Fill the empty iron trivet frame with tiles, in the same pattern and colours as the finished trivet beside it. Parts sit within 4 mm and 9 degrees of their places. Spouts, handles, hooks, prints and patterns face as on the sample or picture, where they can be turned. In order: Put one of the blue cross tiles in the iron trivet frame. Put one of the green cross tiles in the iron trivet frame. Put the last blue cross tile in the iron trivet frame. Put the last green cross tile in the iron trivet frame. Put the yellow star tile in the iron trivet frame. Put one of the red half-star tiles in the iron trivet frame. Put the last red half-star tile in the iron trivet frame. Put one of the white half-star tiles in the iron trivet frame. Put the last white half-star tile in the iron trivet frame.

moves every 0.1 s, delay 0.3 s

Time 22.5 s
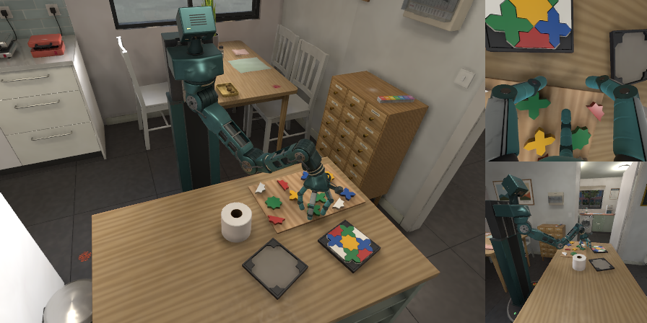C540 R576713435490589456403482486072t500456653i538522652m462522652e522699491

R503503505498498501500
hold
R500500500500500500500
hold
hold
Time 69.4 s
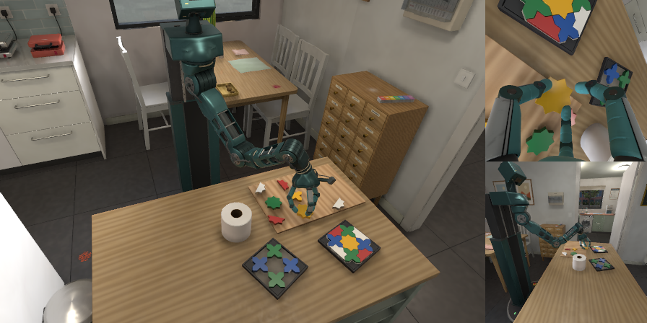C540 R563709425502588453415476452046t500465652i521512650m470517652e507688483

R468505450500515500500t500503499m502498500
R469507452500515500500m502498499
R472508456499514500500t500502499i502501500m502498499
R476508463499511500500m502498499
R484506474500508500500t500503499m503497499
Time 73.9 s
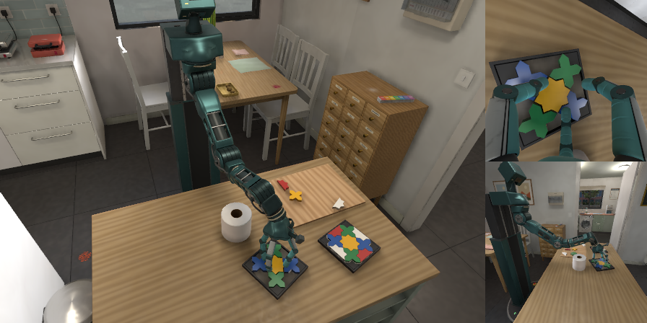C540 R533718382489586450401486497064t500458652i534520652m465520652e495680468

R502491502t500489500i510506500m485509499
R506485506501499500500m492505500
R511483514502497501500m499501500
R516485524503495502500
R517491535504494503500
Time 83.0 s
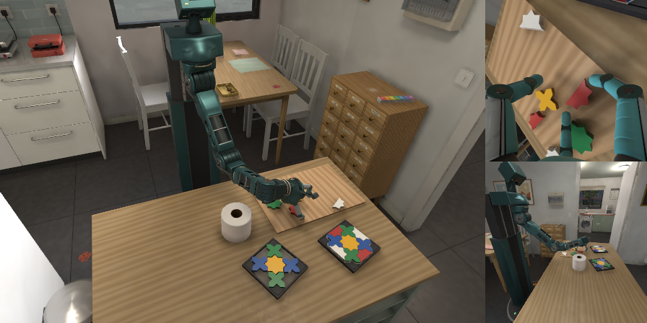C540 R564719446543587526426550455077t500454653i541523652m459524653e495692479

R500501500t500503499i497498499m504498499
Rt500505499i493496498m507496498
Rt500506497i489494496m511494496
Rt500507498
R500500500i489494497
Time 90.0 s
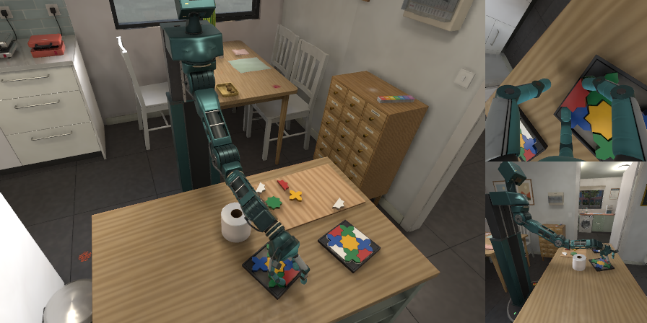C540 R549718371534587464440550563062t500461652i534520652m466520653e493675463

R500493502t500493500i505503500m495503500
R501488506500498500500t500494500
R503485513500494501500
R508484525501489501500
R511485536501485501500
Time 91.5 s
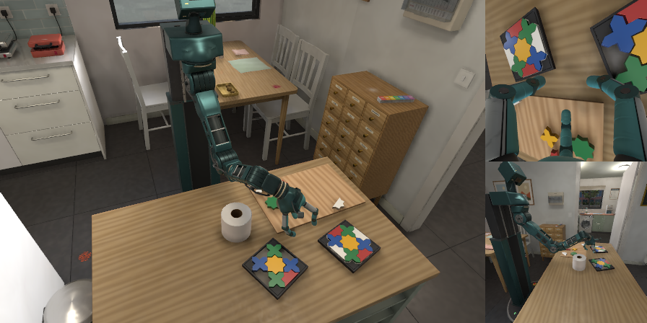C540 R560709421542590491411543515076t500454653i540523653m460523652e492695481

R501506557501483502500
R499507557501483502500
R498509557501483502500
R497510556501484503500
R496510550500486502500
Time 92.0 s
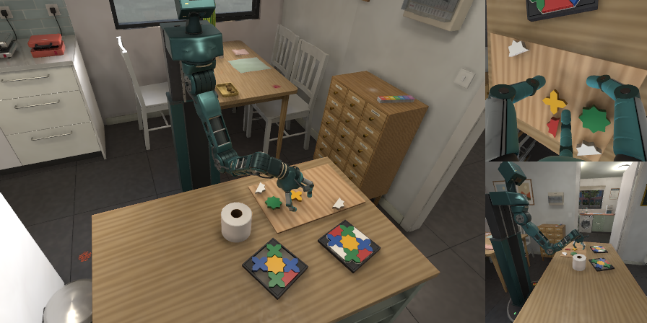C540 R561711453538592504409539485076t500454653i540523653m460523652e492703494

R496510542500488502500
R497508529501491501500
R498505518501494500500
R499503508
R500501502
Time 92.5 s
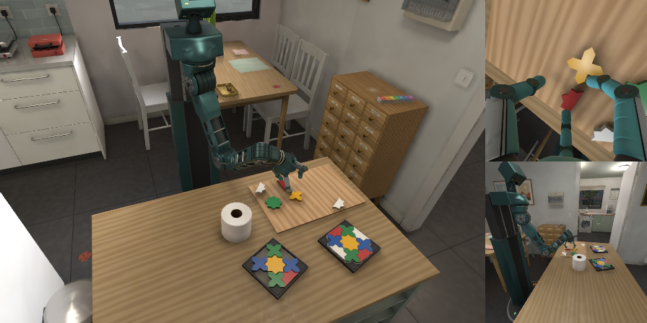C540 R559717480532594513414535462076t500454653i540523653m460523652e489708505

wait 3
Rt500501500i499499500m501499500
Rt500505499i494497499m506497499
R499500500t500502500i498499500m502499500
R499501500500501501500t500503500i497498500m503498500
R499502500t500500501i501500500m499500500
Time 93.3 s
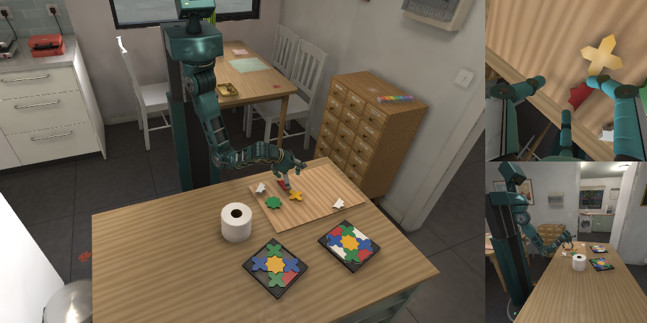C540 R559718483532594515416535459075t500454653i540523653m460523652e489709506

R499503500
R499505499m499500500
R499507499
R499506499
R499504500
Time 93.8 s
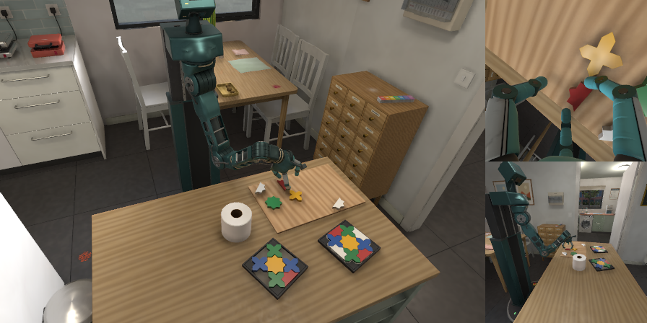C540 R558719483531594515415535460069t500457653i537521652m463521652e488709506

R500502500
R500501500
hold
hold
R499500500501500500500t500507499i496497500m504497500
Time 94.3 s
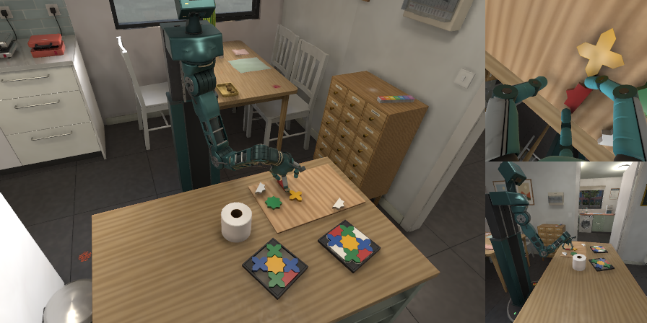C540 R558721482531594515415535460070t500457653i537522652m463522652e487710507

R499501500t500512499i491495500m509495500
R499501499i490494500m510494500
R499501499t500503499i496498499m504498499
Rt500503499i493496498m507496498
R500501500t500505498i490494496m510494496
R500501500500500499500i490494497m510494497
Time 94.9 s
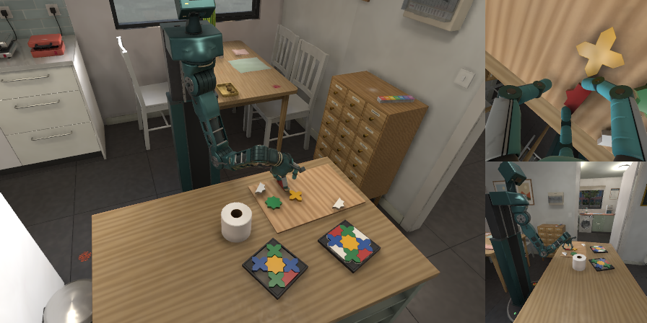C540 R557722482531594516415535460054t500467652i532518653m468518653e487710507

R500500500
R500497500
R500494499
R500489495500502500500
R500484489500504500500
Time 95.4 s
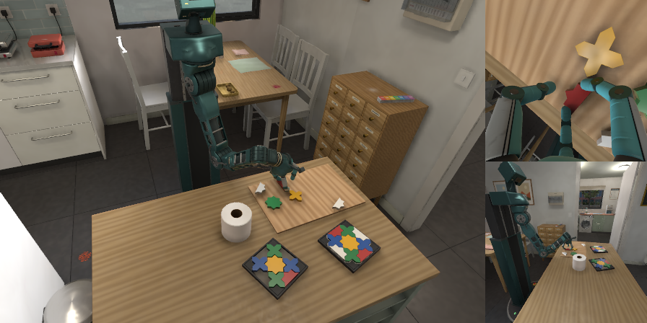C540 R557721482532593515415536460049t500472650i531518652m469518652e487710507

R499482478500508500500
R497483467500511500500
R496486456500515500500
R495490449500518501500
R493494446500519501500
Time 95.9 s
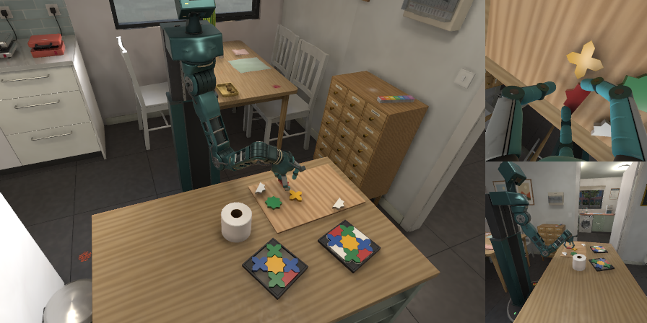C540 R557713473534593512412536470049t500472650i531518652m469518652e489707501

R491496446499519500500
R488496447499519500500
R486497447499519500500
R483499448499520500500
R480501449500520500500
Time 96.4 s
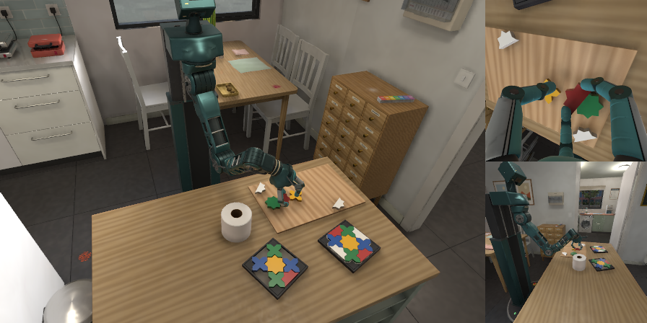C540 R553710443535594500406535503049t500472650i531518652m469518652e489701489

R477502451500521500500
R475503452499522500500
R473506454499522500500
R472508456499522500500
R474509461499521501500
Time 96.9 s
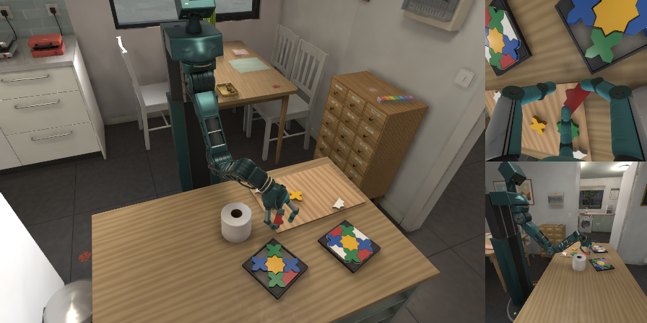C540 R541710415532594487415535539049t500472650i531518652m469518652e486697481

R478509469499518501500
R485508479499513500500
R491506487499509500500
R496503494
R499501499
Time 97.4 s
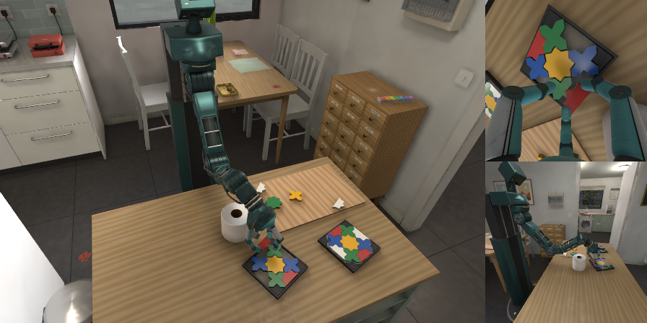C540 R529715395526594476433535565049t500472650i531518652m469518652e483694477

hold
hold
hold
hold
hold
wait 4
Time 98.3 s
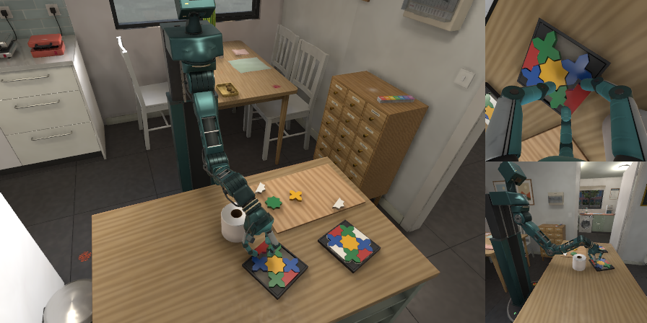C540 R528716393525594475435535568049t500472650i531518652m469518652e483695477

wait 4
R500500500
R501502500
R501505499
R501507499
R501507499
R502505499
R502502499
R502500498
hold
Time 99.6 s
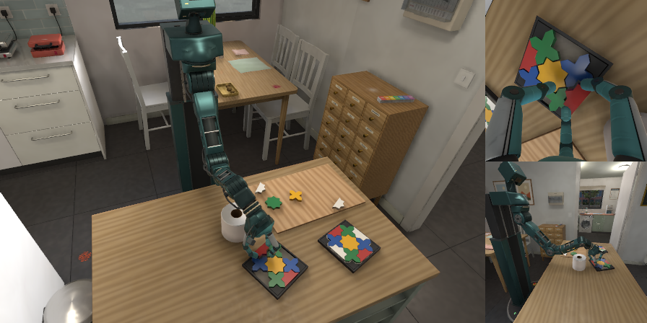C540 R528719393525594475435535568049t500472650i531518652m469518652e483695478

R500501500
hold
hold
hold
hold
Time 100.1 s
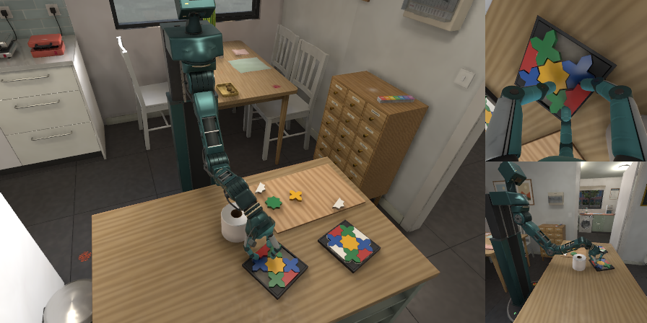C540 R529719392525594475435535568049t500472650i531518652m469518652e483695477

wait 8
R500500499t500499500i492495498m508495498
Rt500494501i497498499m503498499
Rt500489502i502501500m498501500
R501500499t500489503i503502501m497502501
Rt500493502i504502501m497502501
R500500500
Rt500499500m498501501
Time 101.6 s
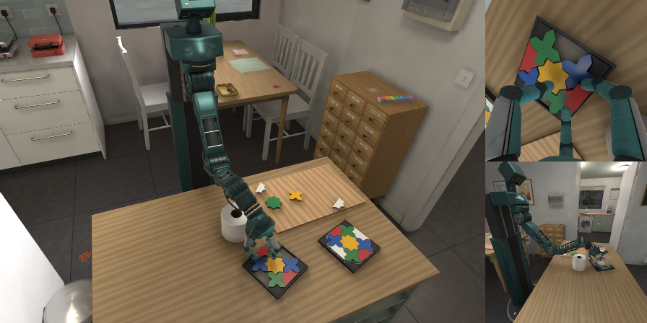C540 R529719392525594475435535568056t500465651i532519652m468519652e483694477

Ri503501500m498501500
Rt500498499i504502500m496502500
R500498500t500493500i510505500m491505500
R501495501t500487500i516509500m485509500
R504489505500499500500i513507500m488507500
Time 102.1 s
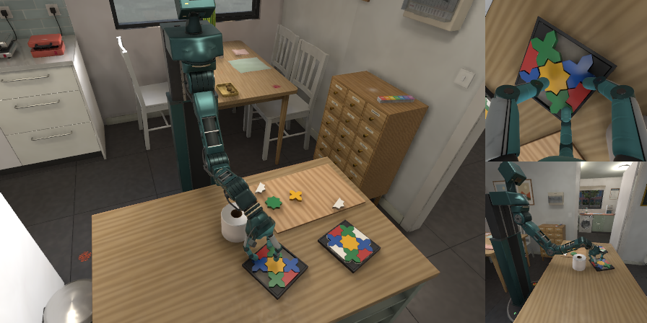C540 R529719392525594475435535568064t500460653i535520652m465520653e483694477

R508483510500498500500i505503500m494503500
R515482520500496500500m500500499
R521484530500494500500i498499500m501499500
R523488540500492500500
R523492547500491500500
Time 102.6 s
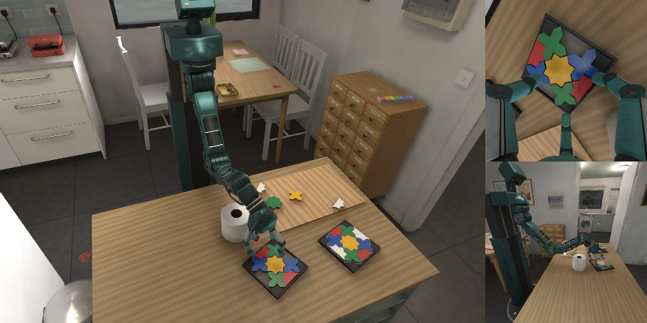C540 R532713397525594476433535565092t500447653i548528653m453527653e485694478

R520497552501491500500
R515500553501492500500
R508502554500492500500
R503503555500492500500
R497505555501492500500
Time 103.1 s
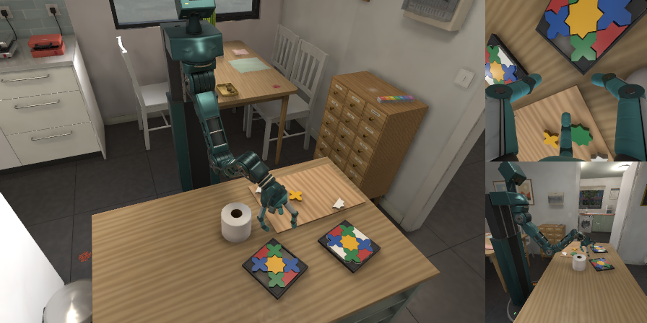C540 R543709423529594479424535554091t500447653i547527653m453527653e488702490

R492507555501493500500
R488509554501493500500
R486510552501493500500
R485510545501494500500
R485510538501495501500
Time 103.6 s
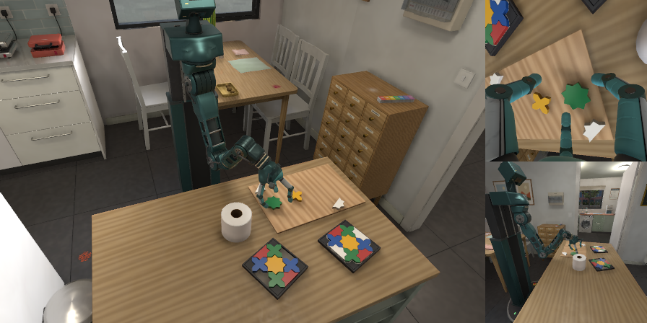C540 R541712454531593483417536543091t500447653i547527653m453527653e481711508

R489509526501496501500
R493507516
R497503507
hold
hold
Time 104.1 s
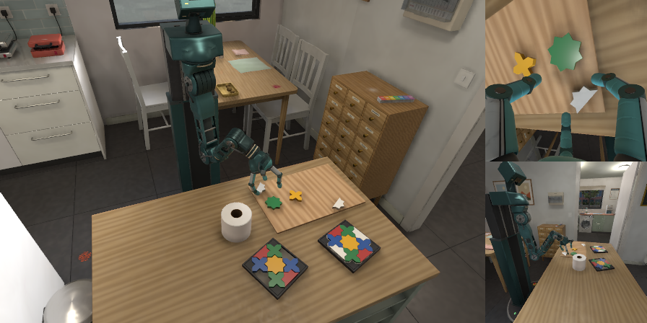C540 R534717472532594486414535536091t500447653i547527653m453527653e471715523

hold
hold
R498504501t500505500i495497500m505497500
R496508502500500499500t500511500i490494500m510494500
R495510502t500512500i490494500m510494500
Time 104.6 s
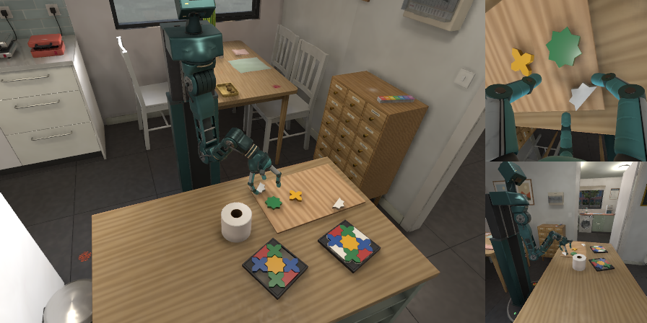C540 R534717472532594487413535536091t500447653i547527653m453527653e471715523

R497510501t500512500i490494500m510494500
R499507500t500512500i489494500m511494500
R499504500t500504500i493496500m507496500
Rt500505499i494497499m506497499
Rt500506498i491495497m509495497
